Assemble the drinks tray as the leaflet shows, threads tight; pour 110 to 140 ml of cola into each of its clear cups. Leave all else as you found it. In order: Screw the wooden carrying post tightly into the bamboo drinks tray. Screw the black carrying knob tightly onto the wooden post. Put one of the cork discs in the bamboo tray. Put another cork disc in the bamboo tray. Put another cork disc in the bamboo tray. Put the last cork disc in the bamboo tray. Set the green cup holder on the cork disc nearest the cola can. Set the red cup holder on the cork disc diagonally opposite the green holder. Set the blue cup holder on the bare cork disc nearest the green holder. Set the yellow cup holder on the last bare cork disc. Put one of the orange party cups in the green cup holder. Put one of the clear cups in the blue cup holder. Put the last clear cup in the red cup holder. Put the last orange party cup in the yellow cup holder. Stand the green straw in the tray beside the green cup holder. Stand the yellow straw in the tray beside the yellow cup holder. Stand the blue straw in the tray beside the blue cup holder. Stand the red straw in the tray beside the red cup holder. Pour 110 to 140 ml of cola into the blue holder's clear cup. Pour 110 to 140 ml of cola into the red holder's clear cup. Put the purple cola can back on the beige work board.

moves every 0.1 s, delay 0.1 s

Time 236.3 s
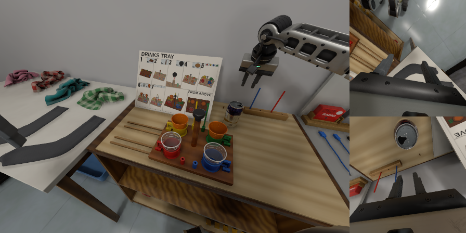C540 R585564373515594530412499547028e607524293 L411553284500600500402500478074e374518226 E487541

R545506520500507499500
R533504515500504500500
R520502509501503500500
R509500504
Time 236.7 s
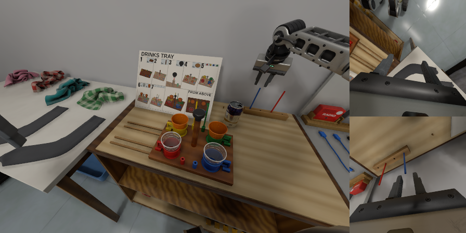C540 R602567380518594528417500555028e606525294 L411553284500600500402500478074e374518226 E487541

hold
hold
hold
hold
R500506501
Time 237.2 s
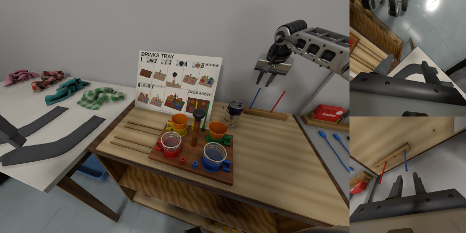C540 R603567380519594529417499556028e606526294 L411553284500600500402500478074e374518226 E487541

R500513501
R500521501
R501525501
R501521500
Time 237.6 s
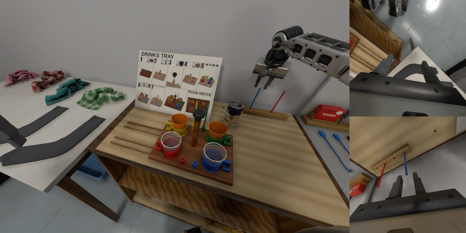C540 R603572381519594529417499556028e606527294 L411553284500600500402500478074e374518226 E487541

R500514500
R499507500
hold
hold
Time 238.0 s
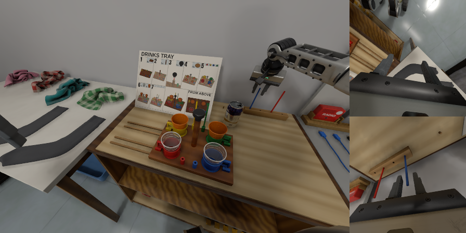C540 R603579381519594529417500556028e606530294 L411553284500600500402500478074e374518226 E487541

R501499500500500500472
hold
hold
hold
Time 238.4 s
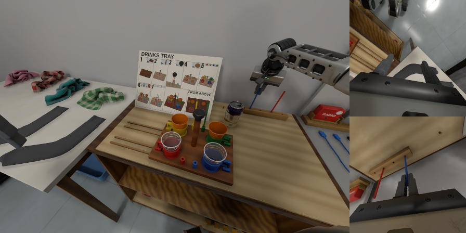C540 R604579381519594529417500556005e606530294 L411553284500600500402500478074e374518226 E487541

hold
hold
R500493500e499494501
R499483500
R499468499500501500500
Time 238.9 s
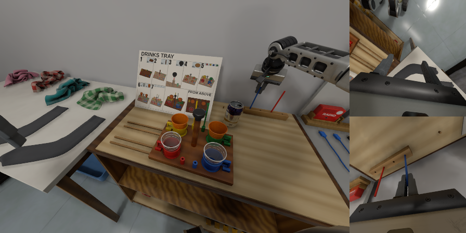C540 R604576381519594529417500556005e606528294 L411552284500600500402500478074e374518226 E487541

R498457496500503500500
R492453488500506500500
R484455479500509500500
R477467468499511500500
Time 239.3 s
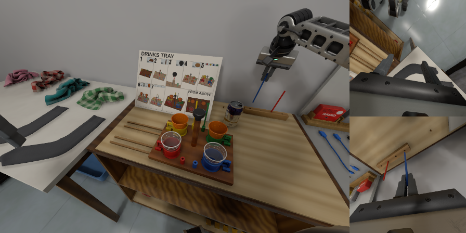C540 R601558377521594528421499561005e606523294 L411552284500600500402500478074e374518226 E487541

R471481459499512500500
R467493454499513500500
R466499452499515500500
R465501453499516500500
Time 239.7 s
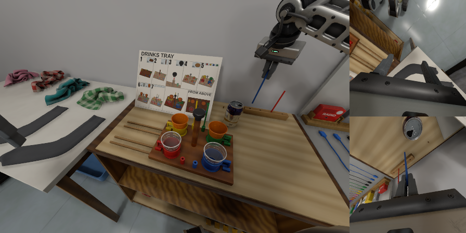C540 R588550359526594524434499575005e610520289 L411552284500600500402500478074e374518226 E487541

R463501454499516501500e501495498
R461501454499516501500e497486500
R460501455499516501500e493478502
R458501457499517500500e487472505
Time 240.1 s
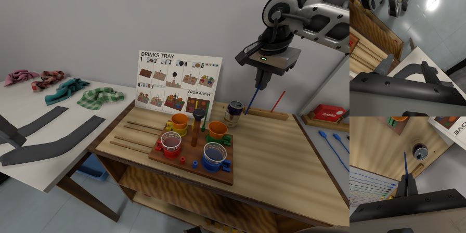C540 R572550339530594517453499588005e611518287 L411552284500600500402500478074e374518226 E487541

R457502459499517500500e481465506
R455502460499516501500e475460506
R454501461499516501500e470461507
R453501462499515501500e465469510
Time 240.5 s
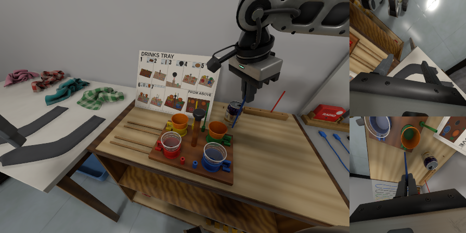C540 R553551322534594509476499597005e603503290 L411553284500600500402500478074e374518226 E487541

R453501463499514501500e462477513
R453502464499513501500e460481514
R454506466499512501500e459484512
R463516473499510501500
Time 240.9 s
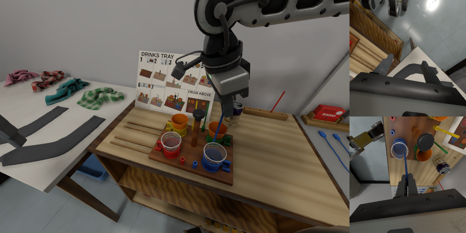C540 R533551306535594502496499600005e587492295 L411553284500600500402500478074e374518226 E487541

R474525481499508501500
R486525489499505501500
R494519496500503501500
R498510499
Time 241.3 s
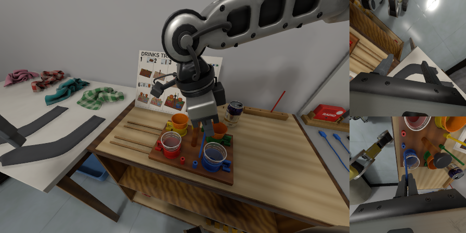C540 R523560299535594498506500600005e575490299 L411552284500600500402500478074e374518226 E487541

hold
R500501500
hold
R500500500
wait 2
R497505500
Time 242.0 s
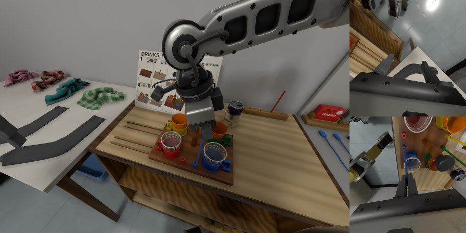C540 R523562299534594498507499600005e574492300 L411552284500600500402500478074e374518226 E487541

R495510500500500499500
R496512501
R498511501
R500507500
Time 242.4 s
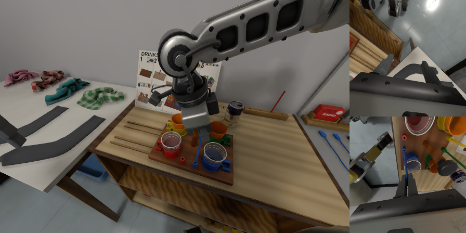C540 R522565299535594498507499600005e572493302 L411553284500600500402500478074e374518226 E487541

hold
hold
hold
R499500500
R498501500
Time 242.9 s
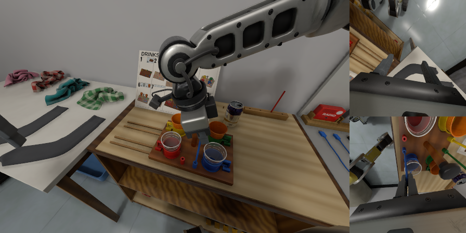C540 R522567299535594498507499600005e571494303 L411552284500600500402500478074e374518226 E487541

R498502500
R499503500
R500503500
R501503500
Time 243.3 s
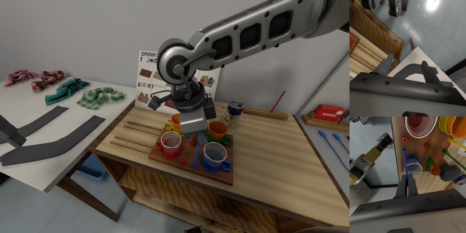C540 R521568299535594498507499600005e570494303 L411552284500600500402500478074e374518226 E487541

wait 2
R500500500
R501496500
R502490499
R503487499e505492494
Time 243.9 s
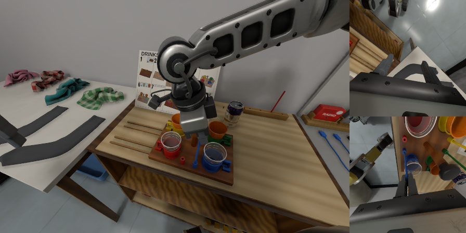C540 R521566299535594498507499600005e571494303 L411553284500600500402500478074e374518226 E487541

R504489500
R504492500
R503496500
hold
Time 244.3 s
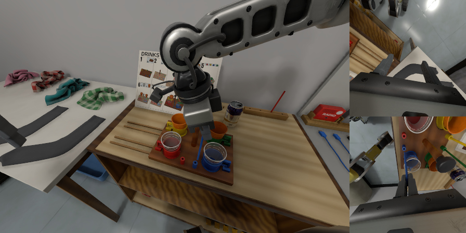C540 R523562299535594498507499600005e573491301 L411552284500600500402500478074e374518226 E487541

hold
hold
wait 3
R497505501
R495509501
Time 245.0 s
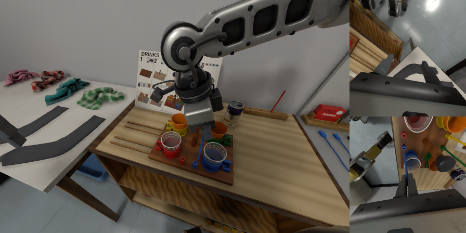C540 R523562299535594498507499600005e573491300 L411552284500600500402500478074e374518226 E487541

R496511500
R498510500
hold
hold
